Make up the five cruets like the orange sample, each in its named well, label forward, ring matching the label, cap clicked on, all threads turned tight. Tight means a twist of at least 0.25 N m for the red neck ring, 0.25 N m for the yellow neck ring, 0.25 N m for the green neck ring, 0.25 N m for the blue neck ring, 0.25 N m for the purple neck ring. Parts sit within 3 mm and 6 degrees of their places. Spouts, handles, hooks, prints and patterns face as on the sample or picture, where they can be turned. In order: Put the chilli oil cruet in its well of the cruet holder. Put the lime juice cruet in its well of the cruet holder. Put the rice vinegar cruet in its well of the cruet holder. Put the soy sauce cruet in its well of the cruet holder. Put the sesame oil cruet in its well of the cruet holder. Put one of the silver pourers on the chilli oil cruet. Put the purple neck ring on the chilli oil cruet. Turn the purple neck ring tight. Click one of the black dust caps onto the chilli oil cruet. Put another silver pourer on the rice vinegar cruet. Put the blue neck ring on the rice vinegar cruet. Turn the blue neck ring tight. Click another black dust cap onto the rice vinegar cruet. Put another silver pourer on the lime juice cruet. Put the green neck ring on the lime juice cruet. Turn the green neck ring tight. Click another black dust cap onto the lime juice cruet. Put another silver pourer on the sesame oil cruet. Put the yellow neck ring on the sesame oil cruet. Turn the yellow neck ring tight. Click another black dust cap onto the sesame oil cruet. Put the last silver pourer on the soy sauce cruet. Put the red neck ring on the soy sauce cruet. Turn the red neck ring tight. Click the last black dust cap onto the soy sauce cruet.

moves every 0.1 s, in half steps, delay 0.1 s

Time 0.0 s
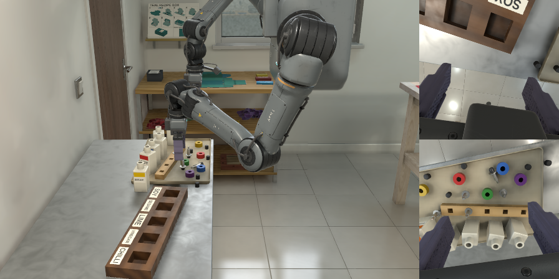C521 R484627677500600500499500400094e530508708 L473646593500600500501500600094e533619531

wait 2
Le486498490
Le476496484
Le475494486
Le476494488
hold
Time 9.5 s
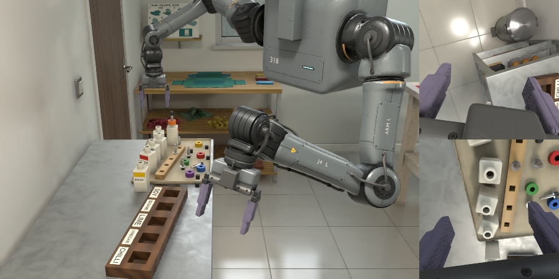C521 R440635695500600498600501505094e503526692 L505627452473594480411483542094e594618479

R507516525503486499500e501516503
R503512516501490498500e501516503
R501506509502494501500
R501502503
hold
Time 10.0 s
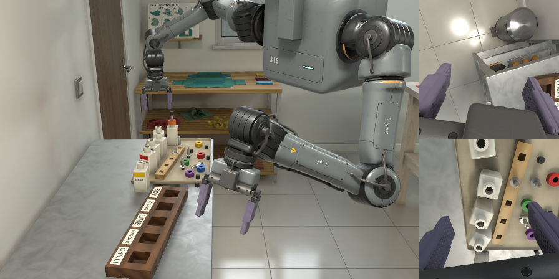C521 R441639701500600500599500517094e504531693 L505627453473594480411483541094e594618479

R500500500
hold
R500500500501500498460
R500512500501500498460
R498528499500500500460
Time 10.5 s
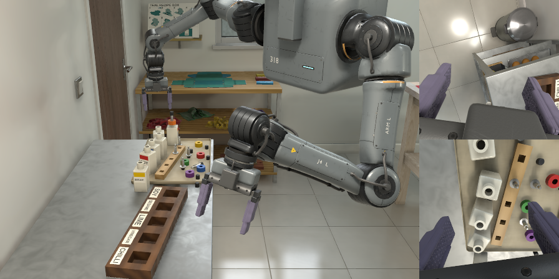C521 R441640701500600500599500517094e504531693 L505627453473594480411483541094e594618479

R498548499
R500564500
R501570498
R500570500500502500500
R500556500
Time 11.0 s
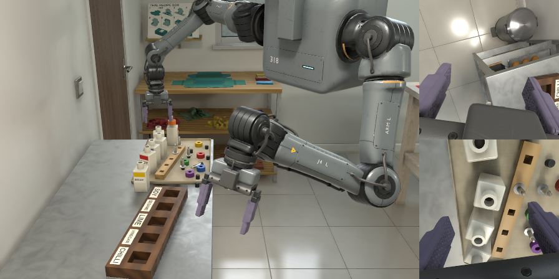C521 R441656701500600500599499517094e497535691 L505627453473594480411483541094e594618479

R500540500500500500500
R501522503500500500465
hold
hold
hold
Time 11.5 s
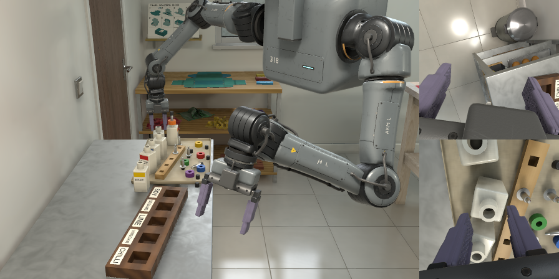C521 R441663701501600500599499516045e492539688 L505627453473594480411483541094e594618479

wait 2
R499512497
R499526496
R499532496
R500530500
R499528502
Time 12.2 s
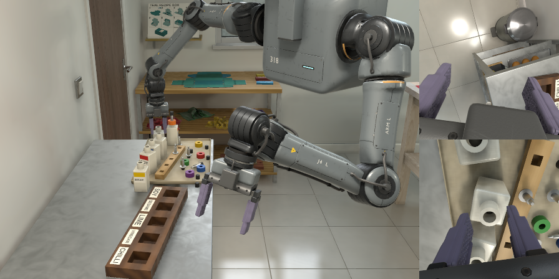C521 R441668701501600500599499516045e489541686 L505627452473594480411483541094e594618479

R500524500
R500514500
hold
hold
R500498500500498500460
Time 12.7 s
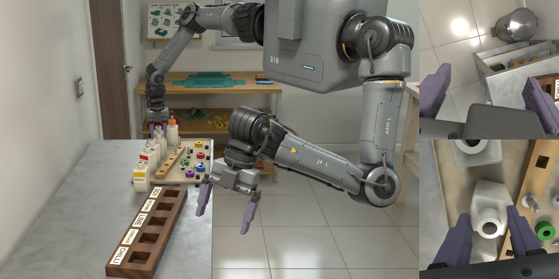C521 R441673701501600500599499516045e485543684 L505627452473594480411483541094e594618479

R500500500500498500460
R500500500500500500460
hold
R500500500500500500460
R500500500500500500472
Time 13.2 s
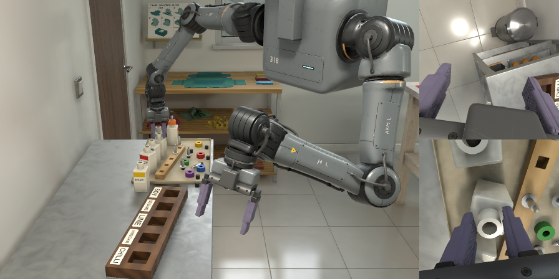C521 R441673701501600500599499517027e485543684 L505627453473594480411483541094e594618479

hold
hold
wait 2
R500482500
R500460500
R499434502
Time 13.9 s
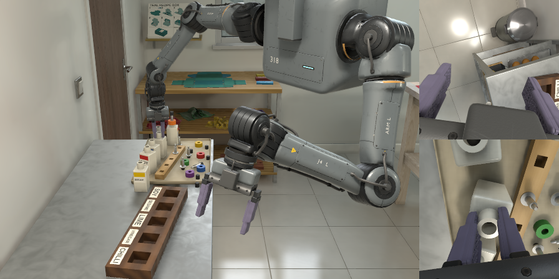C521 R441670701501600500599499517024e486542685 L505627452473594480411483541094e594618479

R498414499
R498402499
R500398494e552466520
R500408479e547474517
R502426461498498499500
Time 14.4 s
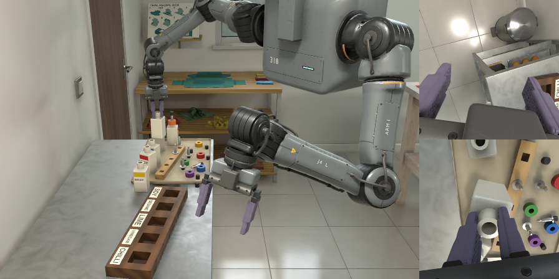C521 R441645700501600501599499516024e500533691 L505627453473594480411483541094e593618479

R501446435
R503464417
R502480404500500500500
R503494396500498500500
R504504392e480516496
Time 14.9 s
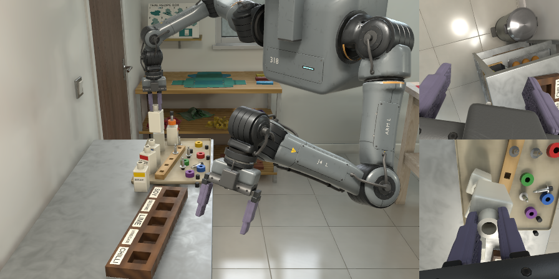C521 R442634679501600500598499518024e505529693 L505627453473594480411483541094e593618479

R504510392e473522494
R502512392
R503514394500498500500
R503512394
R503512394498498499500
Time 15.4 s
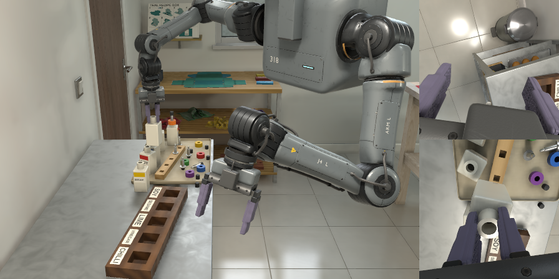C521 R443637648500600501598500519024e495534690 L505627453473594480411483541094e594617479

R503514394
R503514394
R504512392
R503512394500498500500
R502512394
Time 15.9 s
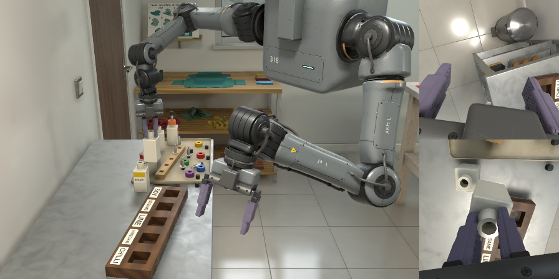C521 R444641619500600500598500520024e478542679 L505627453473594480411483541094e594617479

R503512394
R503512394498498499500
R504512392
R504512392e446524410
R504514392500498500500e447510400
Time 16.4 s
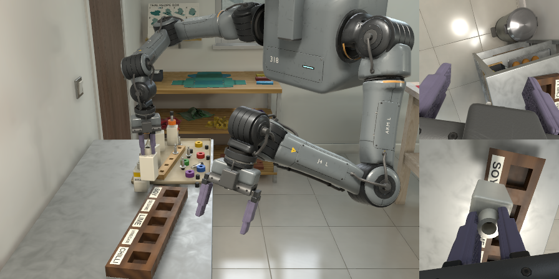C521 R446645589501600499598499521024e461552659 L505627453473594480411483541094e594617479

R502512394e454502398
R503512396e463500396
R503512396e472506395
R503512394e477498390
R504512392500498500500e486498391
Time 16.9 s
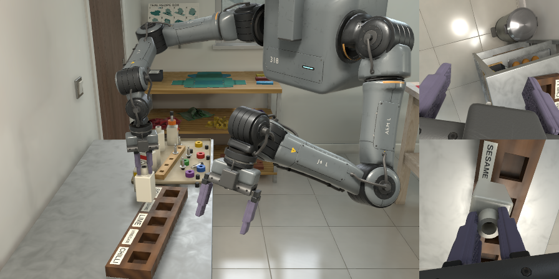C521 R447649559501600500598499522024e450554630 L505627453473594480411483541094e594618479

R503512394e496506392
R505512395
R503512394499498502500
R503512394
R503512394
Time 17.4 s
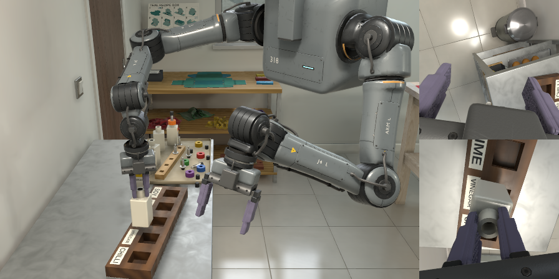C521 R448653529501600500597499524024e449556599 L505627453473594480411483541094e594618479

R505514397
R502516404
R501520429
R501522456
R500514481
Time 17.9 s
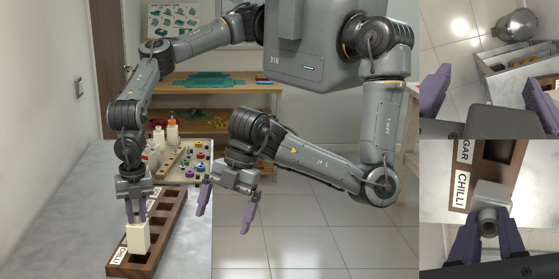C521 R449658505501600500597499524024e460560572 L505627452473594480411483541094e594618479

hold
hold
hold
R498504499500498500500
R498512499
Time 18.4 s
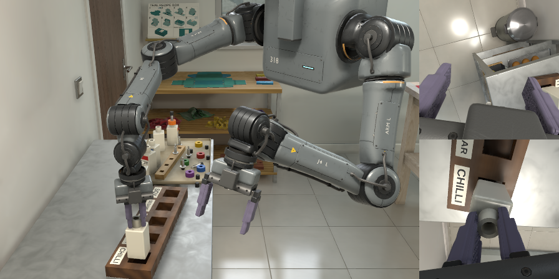C521 R449659503500600500597500524024e462561569 L505627453473594480411483541094e594618479

R500520500
R500526500
R500528500
R500526500
R500524500
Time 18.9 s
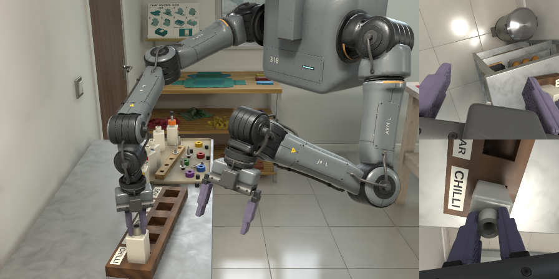C521 R449666503500600500597500525024e464565567 L505627453473594480411483541094e594618479

R500520500
R500510500
hold
hold
R500502500500500500516
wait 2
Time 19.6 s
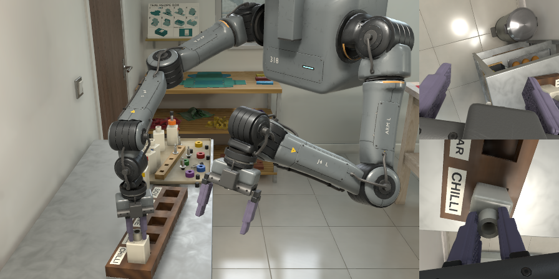C521 R449670503500600500597500525024e466567566 L505627453473594480411483541094e594618479

hold
hold
R500500500
hold
hold
R498484508
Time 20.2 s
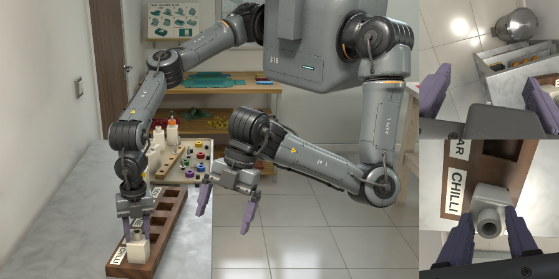C521 R449670503500600500597500525040e466567566 L505627453473594480411483541094e594618479

R495472522
R488474551e456476562
R486484579e449480585
R484492598e453486598
R480496605501500498504
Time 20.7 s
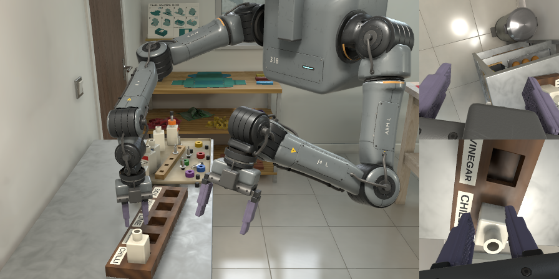C521 R446665517500600500597500525040e457563579 L505627453473594480411483542094e594618479

R480498605
R482498605
R482498605
R480500605
R480500605e496482593
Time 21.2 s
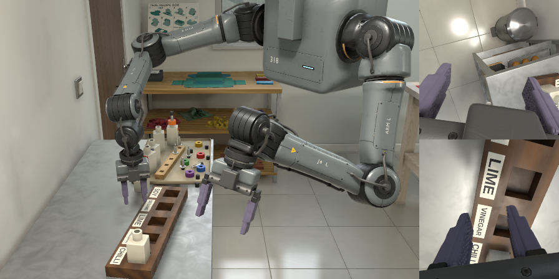C521 R441664546501600500597499525044e449560608 L505627453473594480411483541094e594618479

R482498605e502476595
R482496605500500500500
R484498606
R486500607
R486500607
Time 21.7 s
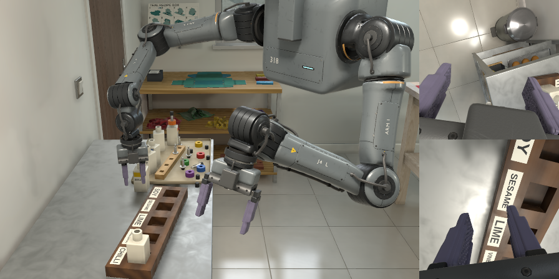C521 R436663576501600500597500525044e451556634 L505627453473594480411483541094e594618479

R488498607
R490498606
R492498606
R492498606
R492498606
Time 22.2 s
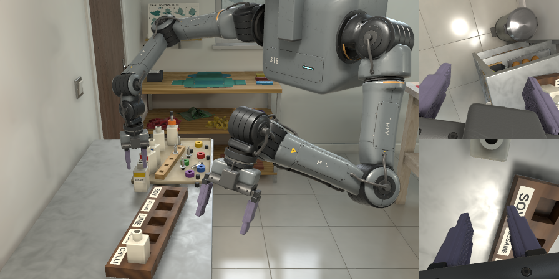C521 R433663606501600500597499525044e460551657 L505627453473594480411483541094e594618479

R496498608
R498498606
R498498606
R500498607
R502498607
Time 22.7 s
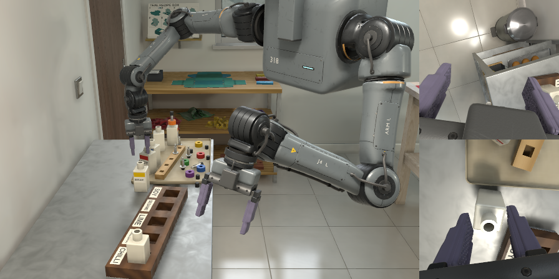C521 R432662636501600500597499525044e473547674 L505627452473594480411483541094e594618479

R504498608
R505498606
R507498607
R507498607e537492524 Le500500500
R509498607
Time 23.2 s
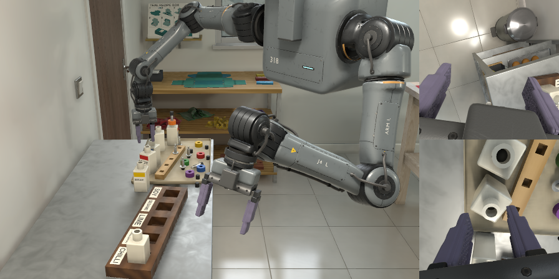C521 R433662666501600500597499525044e484542683 L505627452473594480411483541094e594618479

R509498605
R511498606
R509498605
R509498605
R511498608
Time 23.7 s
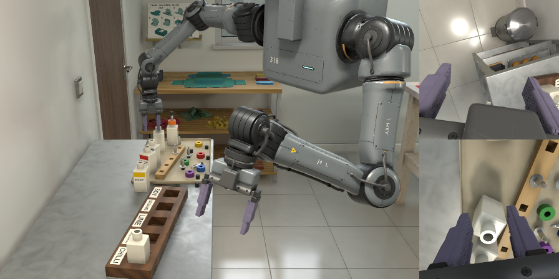C521 R435661696501600500597499525044e490541687 L505627453473594480411483541094e594618479

R510500604
R508504595
R505512573
R504516547
R502512521
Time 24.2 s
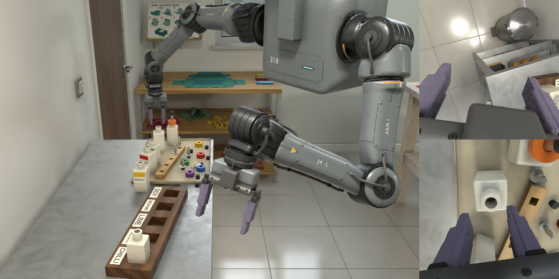C521 R438663721501600500597499525044e486543685 L505627453473594480411483541094e594618479

R502504507
hold
R500500500
R498502499
R500512500
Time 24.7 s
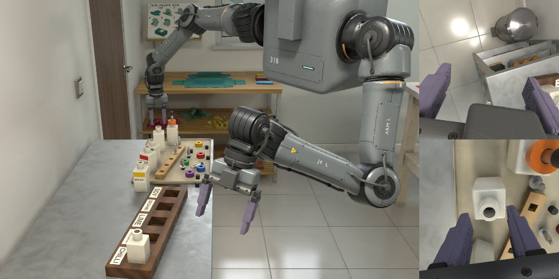C521 R438664723501600500597499525044e485544684 L505627453473594480411483541094e594618479

R501524503
R501530503
R502528501
R500526500
R500522500
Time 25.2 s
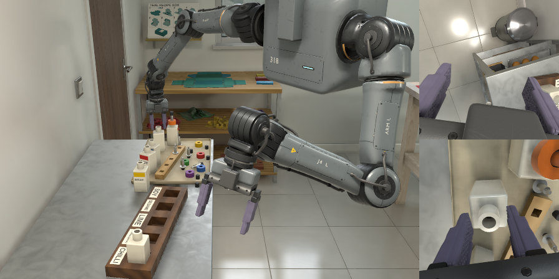C521 R438670723501600500597499525044e481548681 L505627453473594480411483541094e594618479

R500512500
hold
R500500500
R500500500500500500460
R500500500500500500460
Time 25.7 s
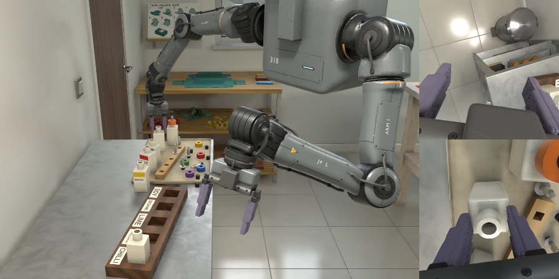C521 R438673723501600500597499525044e479550679 L505627453473594480411483541094e594618479

R500500500500500500460
hold
hold
R500500500500500500467
hold
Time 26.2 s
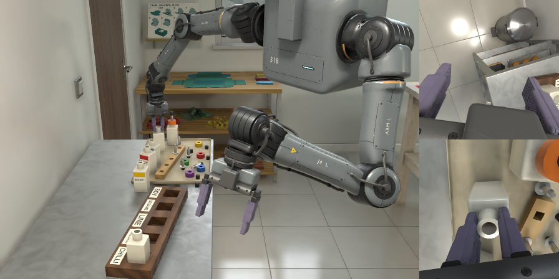C521 R438673723501600500597499525026e479550679 L505627453473594480411483541094e594618479

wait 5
R500482500
R500462500500502500500
R499438502
R499418502500502500500e542450532
R500406500
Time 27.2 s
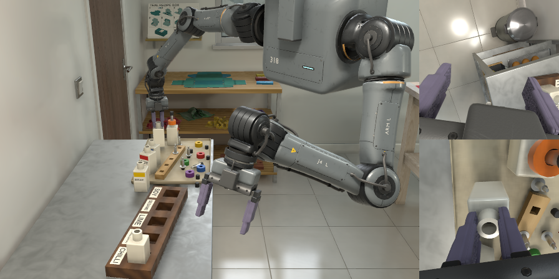C521 R438665723500600500597500524026e484545683 L505627452473594480411483541094e594618479

R499406496500502500500
R501422477498504499500
R503438457
R505456430500502500500
R508472408500504500500
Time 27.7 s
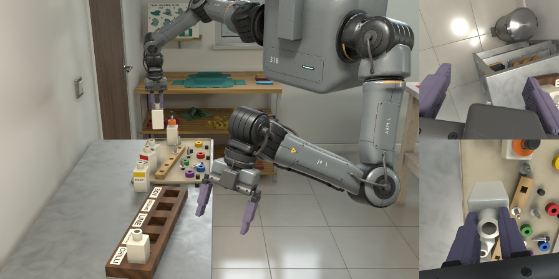C521 R439642718501600500598499522026e496532690 L505627453473594480411483541094e594618479

R510486399498504499500
R511494397498504499500
R509500396500504500500
R510502394498504499500e505510504
R510502394498504499500
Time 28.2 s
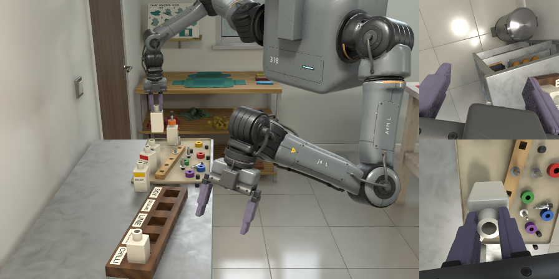C521 R441638690500600501598500518026e503527692 L505627453473594480411483541094e594618479

R511502397500504500500
R511502397500504500500
R509502396498504499500
R509502396498506499500
R509502396
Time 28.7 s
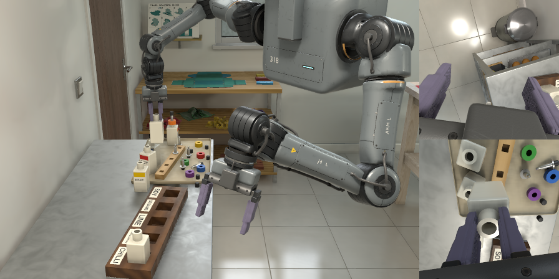C521 R444639661500600500599500514026e499531691 L505627452473594480411483541094e594618479

R509502396500504500500
R511502397500504500500
R511502397498504499500
R511502397498504499500
R510502394500504500500
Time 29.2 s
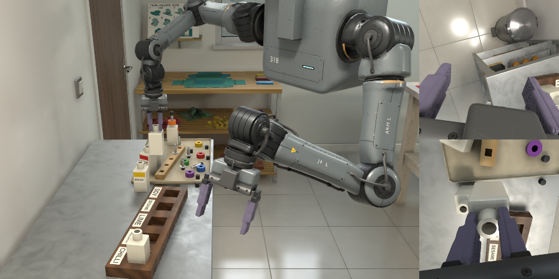C521 R447640632500600500600500510026e486537685 L505627452473594480411483541094e594618479

R509502396500504500500
R509500396498504499500
R509502396498504499500e435530432
R509502396500504500500e434526421
R509500396500504500500
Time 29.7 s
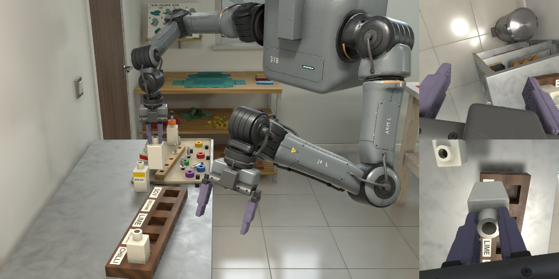C521 R451641603501600499600499506026e468547669 L505627453473594480411483541094e594618479

R512502395500504500500e442518409
R512502395500504500500e445500401
R509504396500504500500e449482394
R509512398498504499500e457476388
R509522402500504500500e468488394
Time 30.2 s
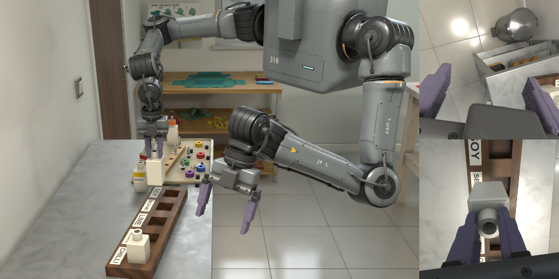C521 R454642573500600500600500502026e452549642 L505627452473594480411483541094e594618479

R509534409e480510402
R508548427500502500500e491526420
R506558447498502499500e499532437
R503556471498502499500
R502544488
